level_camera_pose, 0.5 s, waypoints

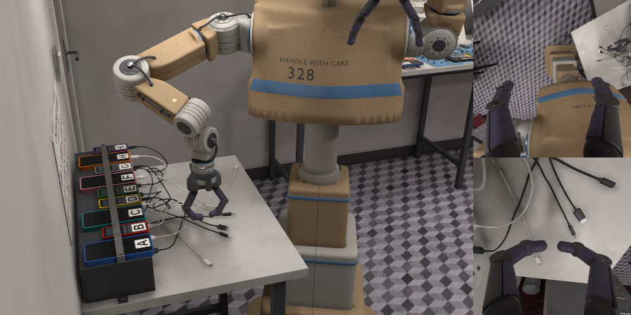R -95 803 1260, 2 100 -4, 92 0 39, 15, tips 0 -16 130, 0 15 131. L 328 311 1220, 0 100 0, -99 0 15, 126, tips 0 75 146, 0 -74 147. Base. Camera 870, -1 44 90, 100 2 0
R476701565502600496592500539015t500500500i500500500 L582578555500600500401500515126t500500500i500500500 B500500500

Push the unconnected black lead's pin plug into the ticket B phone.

R486702569504600498561499580014
